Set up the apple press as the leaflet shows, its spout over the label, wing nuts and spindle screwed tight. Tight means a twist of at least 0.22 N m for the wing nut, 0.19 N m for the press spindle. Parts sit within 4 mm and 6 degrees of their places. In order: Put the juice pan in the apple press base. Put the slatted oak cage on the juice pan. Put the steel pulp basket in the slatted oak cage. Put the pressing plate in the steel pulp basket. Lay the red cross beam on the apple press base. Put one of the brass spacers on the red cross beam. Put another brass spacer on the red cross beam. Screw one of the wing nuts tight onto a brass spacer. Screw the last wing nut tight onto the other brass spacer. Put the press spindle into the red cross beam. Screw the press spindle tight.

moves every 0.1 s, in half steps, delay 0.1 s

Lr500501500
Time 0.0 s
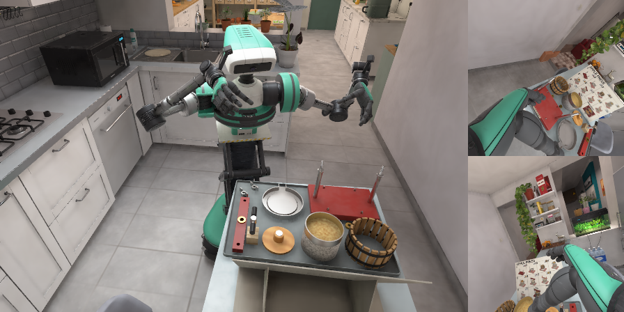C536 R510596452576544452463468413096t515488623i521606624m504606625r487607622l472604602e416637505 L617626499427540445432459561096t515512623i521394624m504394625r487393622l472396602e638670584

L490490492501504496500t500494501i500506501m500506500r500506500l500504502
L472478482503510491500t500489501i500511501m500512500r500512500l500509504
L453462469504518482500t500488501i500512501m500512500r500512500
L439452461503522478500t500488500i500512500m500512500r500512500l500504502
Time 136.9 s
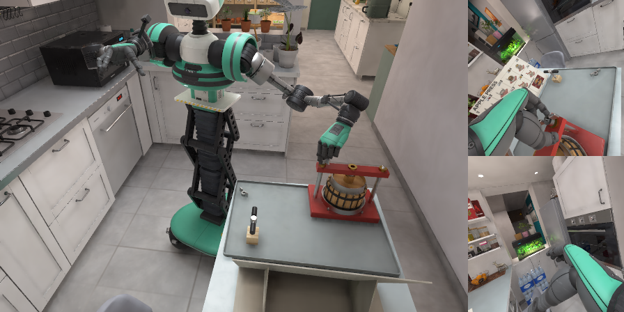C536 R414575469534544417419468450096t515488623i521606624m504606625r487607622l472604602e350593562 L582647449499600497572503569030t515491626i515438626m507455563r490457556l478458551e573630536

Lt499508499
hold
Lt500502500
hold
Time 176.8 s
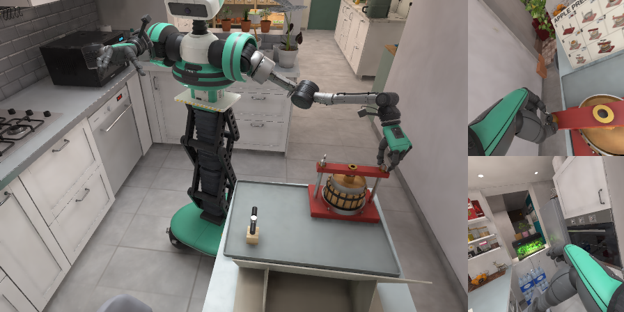C536 R414575469534544417419468450096t515488623i521606624m504606625r487607622l472604602e350593562 L633648443500600502475498597023t519478624i515426625m506456566r490459559l478460553e575621526

L499476502t492510499i500492500m500500506r500501506l501501505
L499472502t493505499i500501500m500500506
L502472501t495501500i500505501r500500504l500500503
L500482500t500497500i500506500m500500503l500500502
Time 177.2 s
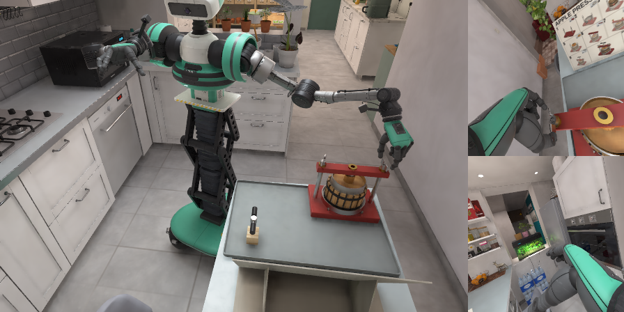C536 R414575469534544417419468450096t515488623i521606624m504606625r487607622l472604602e350593562 L633644444500600501475499597031t512485623i515424626m506456573r490459564l478460557e576619525

Lt503495501r500500502
L500500500t503495501r500500501
Ll500500501
L496496499500498500500t501500500i500498500
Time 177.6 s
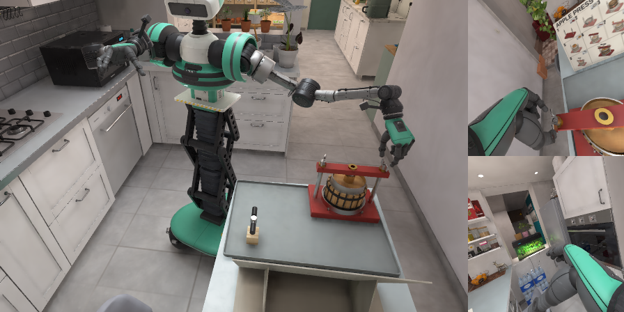C536 R414575469534544417419468450096t515488623i521606624m504606625r487607622l472604602e350593562 L633643444500600502475498597024t514480624i515427625m506456574r490460566l478460559e576619525

L479486493499494502500l501501501
L458478488499490504500
L429484478498482506500t500501500
L408498471497474509500
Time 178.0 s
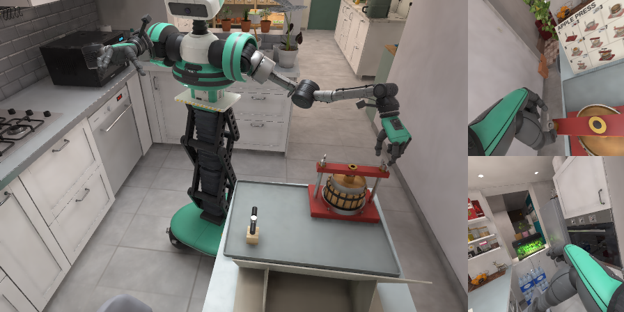C536 R415575469534544417419468450096t515488623i521606624m504606625r487607622l472604602e350593562 L623640440497600500465499594026t515481624i515425625m506456574r490460566l479461560e575622526

L397510467496470511500
L396516469494468513500
L396520469494468513500e480534508
L397524467494468513500e482528504
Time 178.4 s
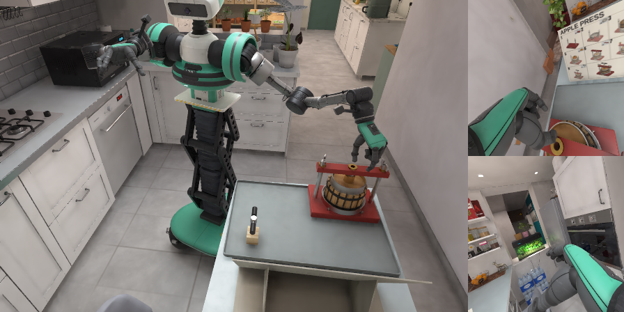C536 R414575469534544417419468450096t515488623i521606624m504606625r487607622l472604602e350593562 L603643434491599496447499585026t515481624i515425625m506456574r490460566l479461560e570631529

L397526467492470510500
L396526469492470510500
L396524469492468510500
L396526469490468509500
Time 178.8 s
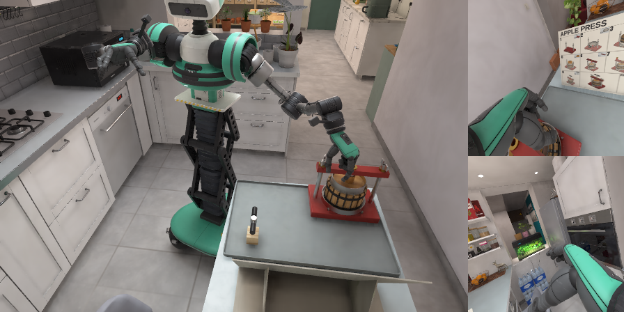C536 R414575469534544417419468450096t515488623i521606624m504606625r487607622l472604602e350593562 L579649426486598487427499568026t515481624i515425625m506456574r490460566l479461560e566636527

L396526469490468509500
L396526469489468509500
L396524469489468507500e467514466
L396526469489468507500e462514462
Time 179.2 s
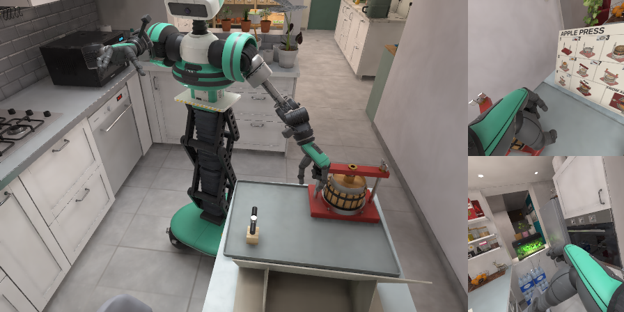C536 R414575469534544417419468450096t515488623i521606624m504606625r487607622l472604602e350593562 L560655420486596477414499551026t515481624i515425625m506456574r490460566l479461560e559640521

L396526469489470507500e453516457
L396530471489470507500e441520455
L398530472488468504500e433520454
L400534471488468504500
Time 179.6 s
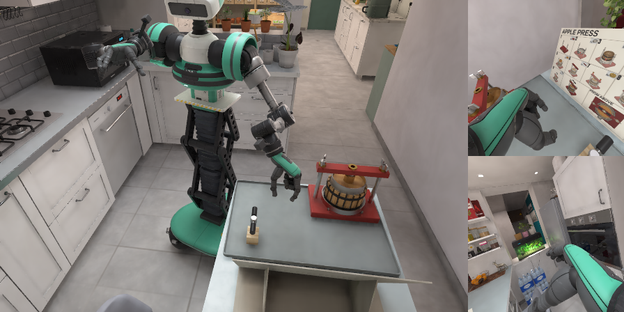C536 R414575469534544417419468450096t515488623i521606624m504606625r487607622l472604602e350593562 L538661413489594467405500530026t515482624i515425625m506456574r490460566l479461560e547644512

L406536472489472502500
L419536477491476503500
L444536485493484502500
L465532490496492501500
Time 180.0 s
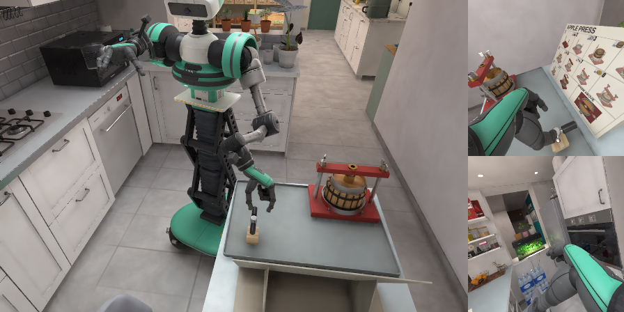C536 R414575468534544417419468450096t515488623i521606624m504606625r487607622l472604602e350593562 L521669408494591459401500513026t515482624i515425625m506456574r490460566l479461560e532647505

L484520497
hold
hold
hold
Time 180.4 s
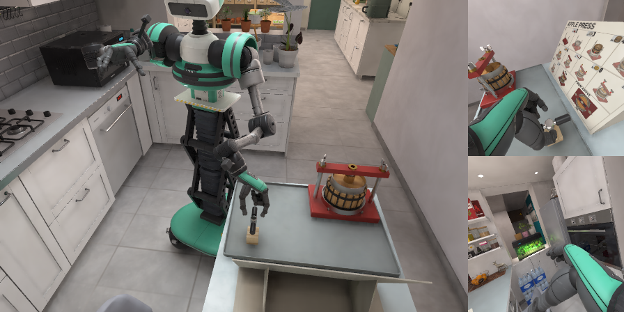C536 R414575469534544417419468450096t515488623i521606624m504606625r487607622l472604602e350593562 L519672407495591458401500512026t515482624i515425625m506456574r490460566l479461560e530648505

L501516503
L501530503502500501500
L501536503
L501532503
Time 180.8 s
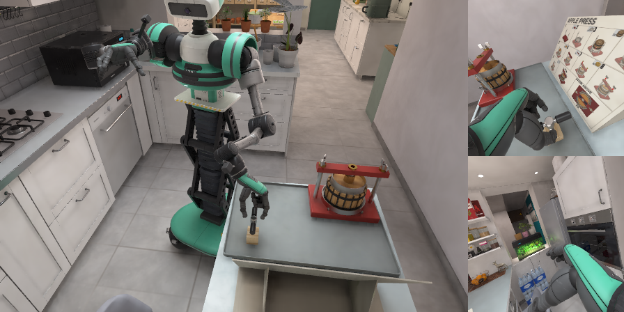C536 R414575469534544417419468450096t515488623i521606624m504606625r487607622l472604602e350593562 L519677408495591459401500512026t515482624i515425625m506456574r490460566l479461560e530649507

L499520502
L500506500
hold
hold
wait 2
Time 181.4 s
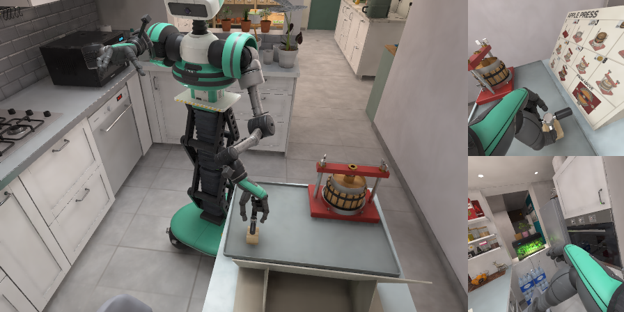C536 R414575469534544417419468450096t515488623i521606624m504606625r487607622l472604602e350593562 L519679408495591459401500512026t515482624i515425625m506456574r490460566l479461560e530649507

L500498500
hold
L500498500
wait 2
Lt500495500i499504500
hold
Lt500495500i500505500
Lt500496500i500505500
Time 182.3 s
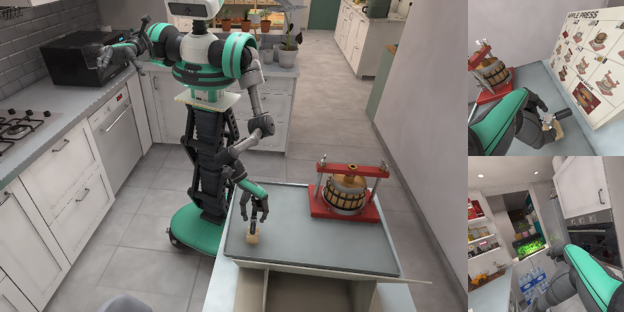C536 R414575469534544417419468450096t515488623i521606624m504606625r487607622l472604602e350593562 L519679408495591459401500512019t515477624i515429625m507456574r490460566l479461560e530649507

Lt500497500i500505500
Lt500496500i500505500
Lt500496500i500505500
Lt500496500i500505500
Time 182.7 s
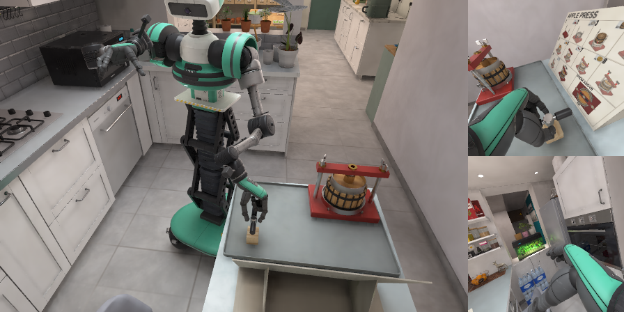C536 R414575469534544417419468450096t515488623i521606624m504606625r487607622l472604602e350593562 L519679408495591459401500512012t515472624i515435625m507456574r490460566l479461560e530649507

Lt500496500i501505500
Lt500500499i500501500
Lt500493498i501508498m500500499r500500499l500499499
Lt501485496i502515495m500500497r500500497l500500497
Lt502480494i503519493
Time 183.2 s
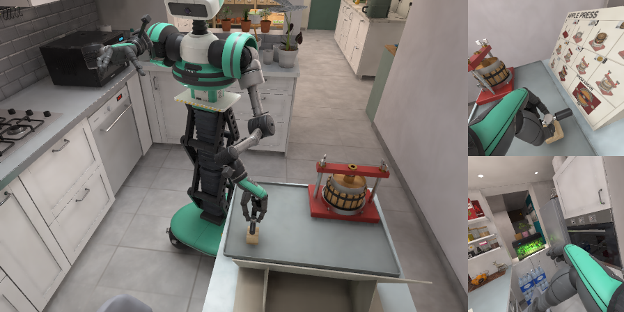C536 R414575469534544417419468450096t515488623i521606624m504606625r487607622l472604602e350593562 L519679408495591459401500512008t515470624i515438625m507456573r490460565l479461558e530649507

Lm500500497r500500497l501500497
Lt502480494i503520493m500500497r500500497
Lm500500497r500500497l501499498
Lm500500497r500500497l500500498
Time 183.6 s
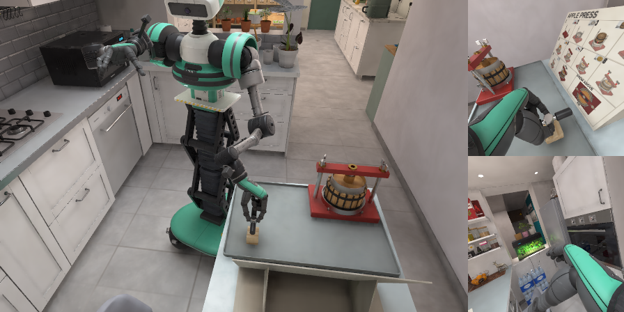C536 R414575469534544417419468450096t515488623i521606624m504606625r487607622l472604602e350593562 L519679408495591459401500512008t515470624i515438626m507456569r490460561l479460555e530649507

hold
Lm500500497r500499497l500500498
L500486500e508494496
L500462500m500500497l500499498
L511436504
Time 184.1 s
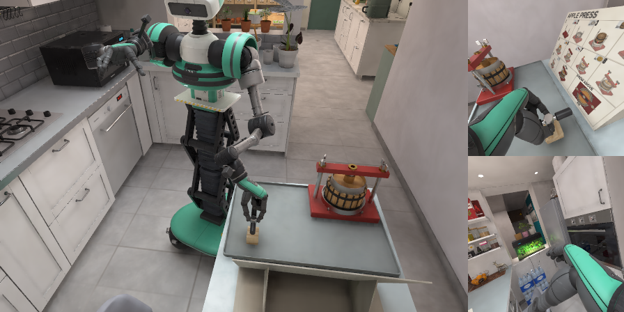C536 R414575468534544417419468450096t515488623i521606624m504606625r487607622l472604602e350593562 L519676408495591459401500512008t515469624i515438626m507456565r490459558l479460552e531648506

L527422513m500499498r499499499l500499499
L549422523
L569434532
L583444536r500499499l500499499
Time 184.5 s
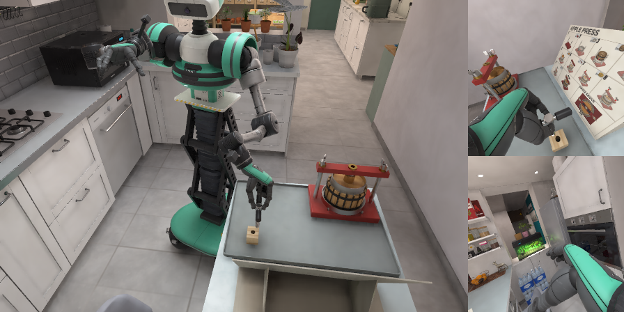C536 R414575468534544417419468450096t515488623i521606624m504606625r487607622l472604602e350593562 L527662411495591459401499512008t515469624i515438626m507455563r490458557l478459551e538646508

L587448538e559490531
L586450540e557488532
L586452540e550490534
L584452539
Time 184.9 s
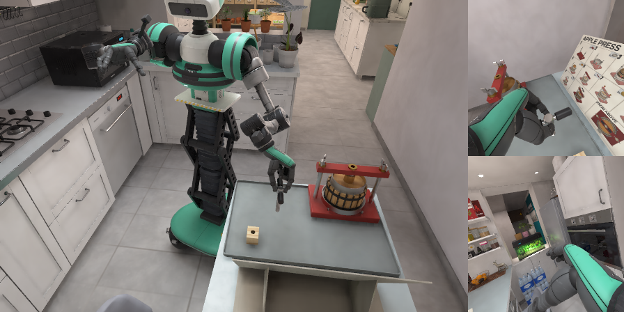C536 R415575468534544417419468450096t515488623i521606624m504606625r487607622l472604602e350593562 L547650420494591459401499512008t515469624i515438626m507455563r490458556l478458551e549644515

L587452538
L588454538498500499500
L588454540
L586454540
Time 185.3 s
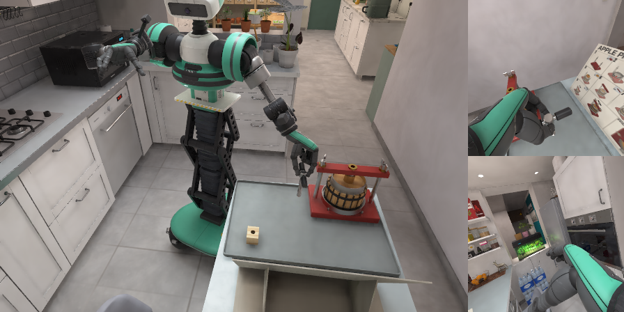C536 R414575468534544417419468450096t515488623i521606624m504606625r487607622l472604602e350593562 L563641427494590458401499513008t515469624i515438626m507455563r490458556l478458551e555643522

L586454540e525488521
L588454540501500498500e525486521
L588454540e520488515
L588458540e517488512
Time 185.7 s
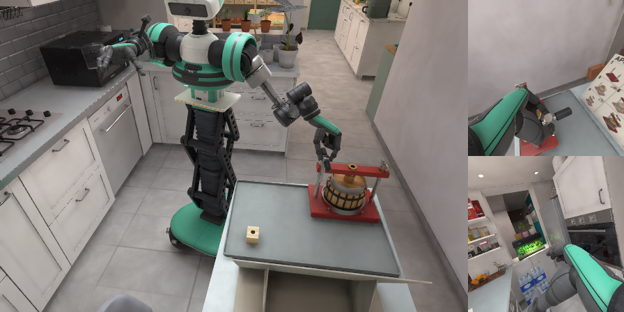C536 R414575468534544417419468450096t515488623i521606624m504606625r487607622l472604602e350593562 L582632435494590458401500513008t515469624i515438626m507455563r490458556l478458551e560641526

L590462541
L587466538
L579474535
L563490527
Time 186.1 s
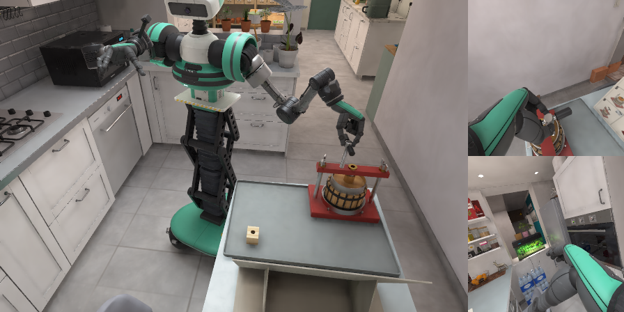C536 R415575469534544417419468450096t515488623i521606624m504606625r487607622l472604602e350593562 L600624444494590458401500513008t515469624i515438626m507455563r490458556l478458551e563639527

L542508520
L523514512
hold
hold
